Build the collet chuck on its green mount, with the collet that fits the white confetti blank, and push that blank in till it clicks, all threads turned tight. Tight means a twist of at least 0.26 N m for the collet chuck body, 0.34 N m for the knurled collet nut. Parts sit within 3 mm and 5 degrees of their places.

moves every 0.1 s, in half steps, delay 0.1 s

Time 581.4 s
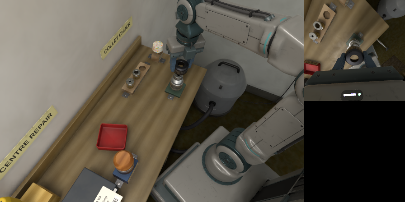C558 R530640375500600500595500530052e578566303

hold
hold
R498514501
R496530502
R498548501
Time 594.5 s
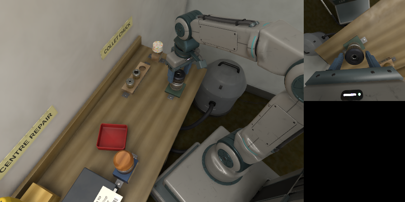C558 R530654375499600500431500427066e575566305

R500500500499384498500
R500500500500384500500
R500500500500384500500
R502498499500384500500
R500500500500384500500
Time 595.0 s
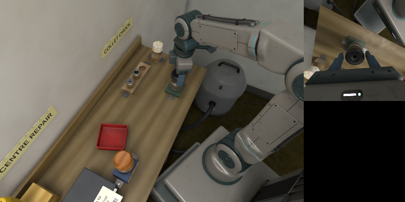C558 R530654375500600500526500403066e575566306

R500500500500384500500
R500500500502384499500
R500500500502384499500
R500500500500386500500
R500500500500388500500
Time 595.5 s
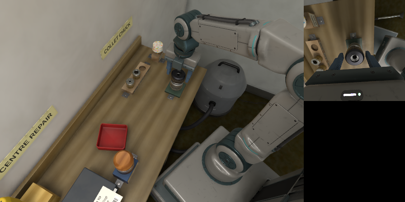C558 R530654375500600500596500471066e576566306

R500500500500404500500
R502500499502428499500
R501500502500460500500
R500500500500484500500
hold
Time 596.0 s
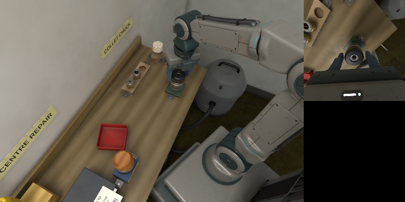C558 R530654375500600500594500533066e576566306

hold
R500498500500516500460
R500500500500536500460
R500500500500570500460
R500500500500598500490
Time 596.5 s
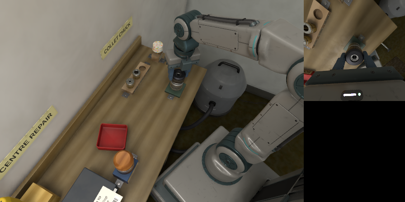C558 R530654375500600500598500518052e576566306

R500500500500612500490
R500500500500616500490
R500500500501616502500
R500500500501616502500
R500500500501616502500
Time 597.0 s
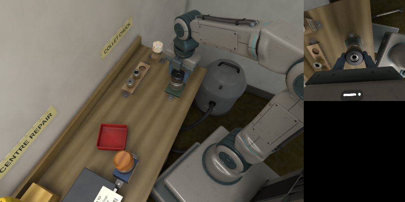C558 R530654375501600500569499428052e575566306

R500500500501616502500
R500500500501616502500
R499500503501616502500
R499500503501618502500
R499500503501618502500
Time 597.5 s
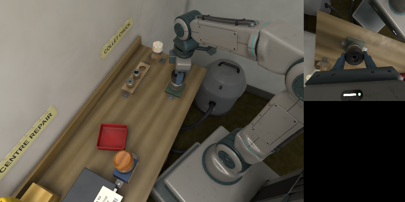C558 R530655374501600500475500403052e575566306

R499500503501616502500
R499500503501616502500
R499500503501616502500
R499500503501616502500
R499500503501616502500
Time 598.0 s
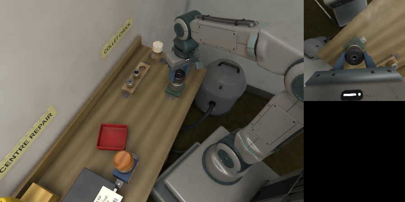C558 R530655374500600499404500470052e574566305

R501500502501616502500
R501500502503616501500
R502500504503616501500
R502500504501616502500
R502500504502618499500
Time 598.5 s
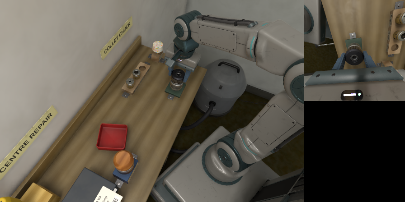C558 R530655374500600500424500566052e574566305

R501500502502618499500
R501500502500614500500
R501500502500596500500
R501500502502572499500
R501500502500540500500
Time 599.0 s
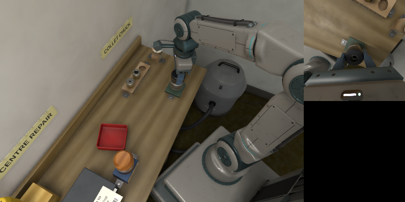C558 R530655375500600500508500600052e574566305

R503500501500516500500
hold
hold
R503500501502484499515
R501500502502464499500
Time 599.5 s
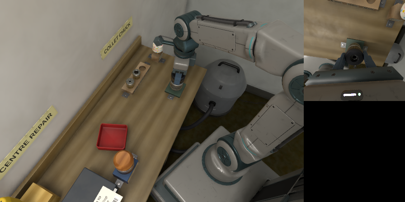C558 R530655375500600500520500598052e574566304

R501500502500430500500
R500500500500402500500
R500500500500386500500
R500498500502384499500
R500500500500384500500
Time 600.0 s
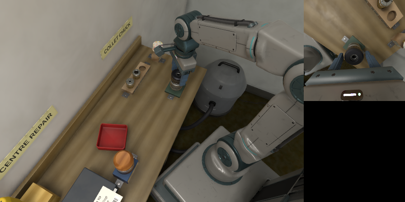C558 R530655375500600500448500586067e574566305

R500500500500384500500
R500500500500384500500
R500500500502384499500
R500500500502384499500
R500500500499386498500
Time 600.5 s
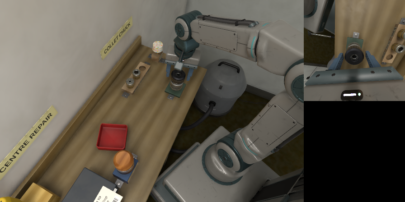C558 R530655375500600500400500501067e575566305

R500500500499386498500
R500500500500384500500
R500500500500384500500
R500500500500384500500
R500500500502384499500
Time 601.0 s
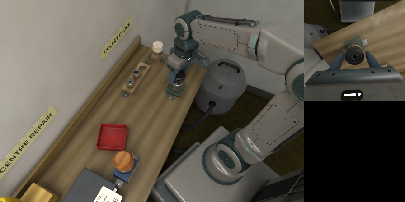C558 R530655375500600500446500416067e575566306

R502498499502384499500
R500500500500384500500
R500500500500384500500
R500500500500384500500
R500498500502386499500
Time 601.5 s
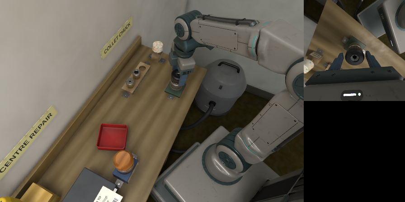C558 R530655375500600500543500410067e576566306

R500500500502386499500
R500500500500384500500
R502500499500384500500
R501500502500388500500
R500500500502404499500
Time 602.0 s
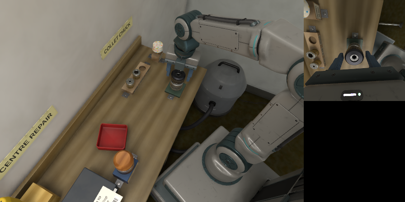C558 R530655375500600500599500489067e576566306

R500500500502426499500
R500500500500458500500
hold
hold
hold
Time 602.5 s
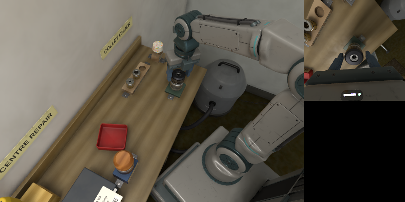C558 R530655375500600500595500532067e576566306

R500500500500516500460
R498500501500536500460
R498500501500568500460
R500500500500596500490
R500500500500612500490
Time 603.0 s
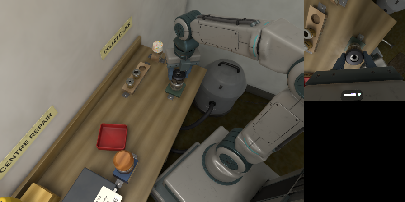C558 R530655375500600500600500499052e576566306

R500500500500614500490
R500500500498614501500
R498500501498614501500
R498500501498616501500
R498500501498616501500
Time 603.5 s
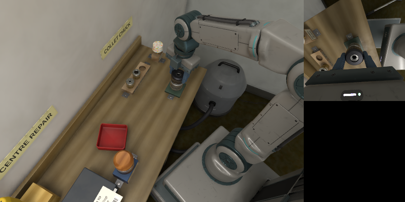C558 R530655375500600500554500416052e576566306

R498500501499616503500
R498500501499614503500
R499500503499614503500
R499500503499614503500
R499500503499616503500
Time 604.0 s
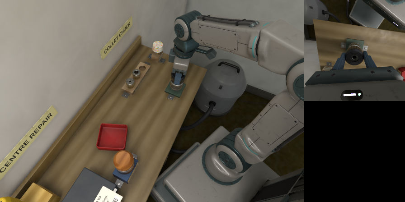C558 R530655374500600500457500409052e575566305

R499500503501616502500
R499500503501616502500
R499500503501614502500
R499500503501614502500
R499500503501616502500
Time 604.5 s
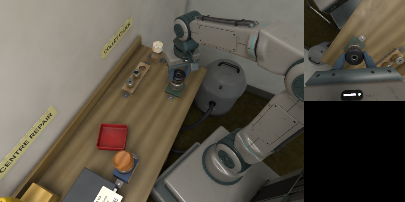C558 R530655374501600500401501487052e575566305

R500500504501616502500
R500500504501616502500
R500500504501614502500
R500500504503614501500
R502500504503616501500
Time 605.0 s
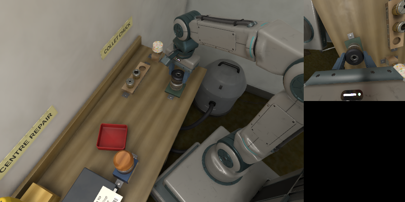C558 R530655374501600499436501577052e574566305

R502500504503612501500
R502500504503594501500
R501500502503572501500
R501500502503542501500
hold
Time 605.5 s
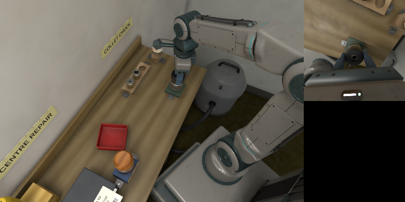C558 R530655375500600499512501599052e574566305

hold
hold
R501500502503484501515
R501500502503464501500
R501500502502430499500
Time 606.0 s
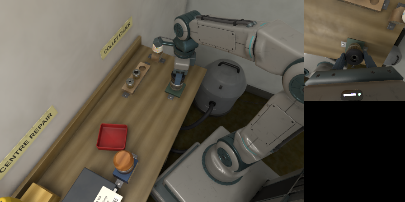C558 R530655375500600500508500600067e574566305

R500500500502402499500
R500500500500386500500
R500500500500384500500
R500500500500382500500
R500500500500382500500
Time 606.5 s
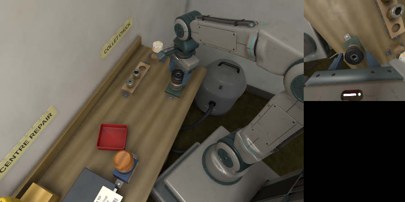C558 R530655375500600500428500569067e575566305

R500500500500382500500
R500500500502382499500
R500500500502382499500
R500500500500382500500
R500500500499384498500
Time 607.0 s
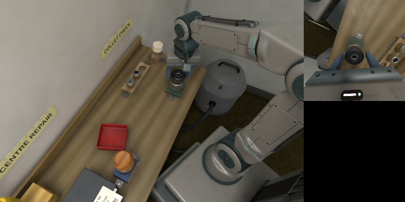C558 R530655375500600501404500473067e575566305

R500500500500384500500
R500500500500382500500
R500500500500382500500
R500500500502382499500
R500500500502382499500
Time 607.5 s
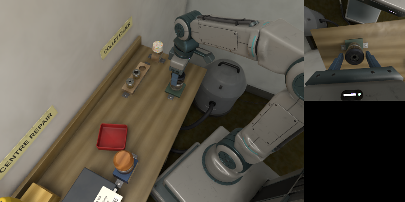C558 R530655375500600499473499404067e576566306

R500500500502382499500
R500500500500382500500e495500498
R500500500500382500500
R501500502500384500500
R500500500502382499500
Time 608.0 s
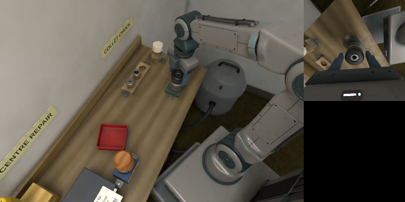C558 R530655375500600500569500428067e575566306

R500498500502386499500
R500500500500402500500
R500500500500426500500
R500500500500458500500
hold
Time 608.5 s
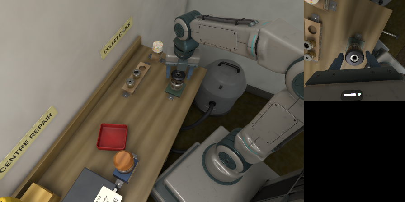C558 R530655375500600500600500502067e576566306

hold
hold
R500500500500516500460
R500500500500536500460
R500500500500568500460
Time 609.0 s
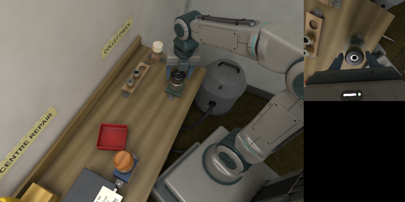C558 R530655375500600500600500498053e575566306

R500500500500596500490
R500500500500612500490
R498500501500616500490
R498500501500616500500
R498500501500616500500
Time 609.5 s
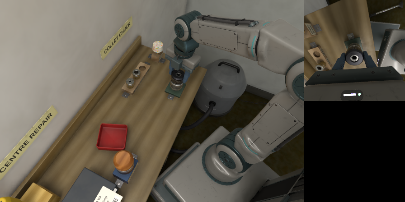C558 R530655375500600500563500422052e575566306

R498500501500616500500
R496500502501616502500
R496500502501614502500
R496500502501614502500
R497500503501616502500
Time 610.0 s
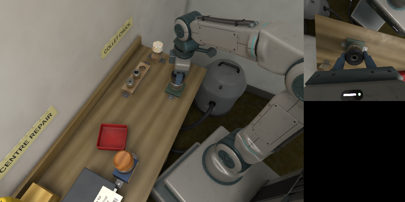C558 R530655374501600500468500405052e575566305

R497500503501616502500
R497500503501616502500
R497500503501616502500
R498500505501616502500
R498500505501614502500
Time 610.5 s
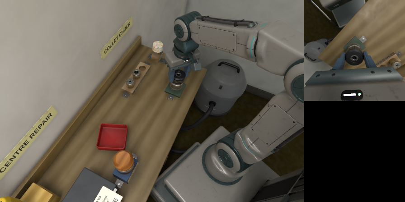C558 R530655374501600500403501477052e574566305

R498500505501614502500
R500500504501616502500
R500500504501616502500
R500500504503612501500
R500500504503596501500
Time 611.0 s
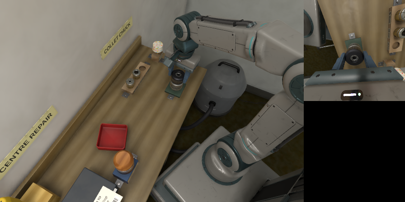C558 R530655374500600499429501570052e574566305

R502500504503576501500
R502500504503562501500
R499500503501554502500
R499500503501548502500
R499500503501542502500
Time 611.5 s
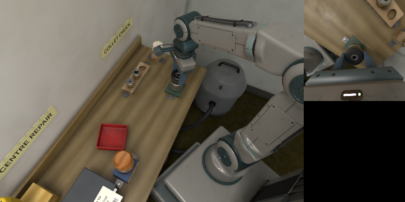C558 R530655374500600500476500597052e573566305

R499500503501530502500
hold
hold
R501500502500514500515
hold
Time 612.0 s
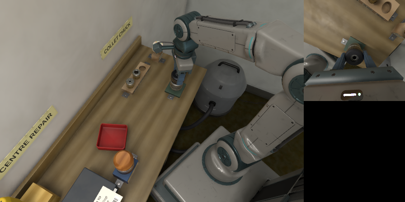C558 R530655374500600500487500599052e573566305

hold
hold
R500496500
R500482500
R499462503
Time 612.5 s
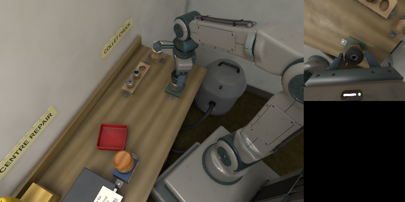C558 R530655375500600500492500600067e574566304

R493440518500498500500
R483432542500494500500
R470454572500488500500
R459482593500482500500
R452504606500478500500
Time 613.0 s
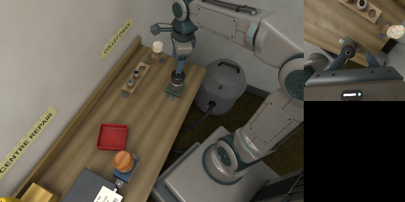C558 R525642385500600500487500599067e570566314

R452512607500476500500
R454516602501478502500
R458516596501480502500
R465512576501486502500e476528576
R475508554e486522554
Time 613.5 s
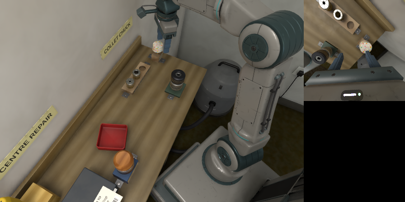C558 R514645411500600500469500595067e560573339

R490504528502498499500
hold
hold
hold
R498512501
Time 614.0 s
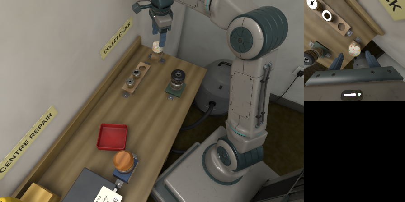C558 R512646416501600500467500594067e559575342

R498526501
R499542503
R499548503
R500542500
R500532500
